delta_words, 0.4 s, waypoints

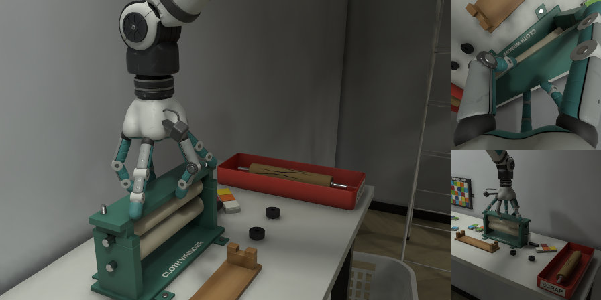R -108 276 643, 0 100 0, -89 0 45, 60, tips 0 -38 146, 108 -35 133, 20 32 146, -20 32 146, -111 -37 131. Camera 409, 0 32 95, 100 0 0

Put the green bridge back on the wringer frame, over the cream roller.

R up 13 away 1 open 20t500491500i503499497m508507500r492507500l499500499
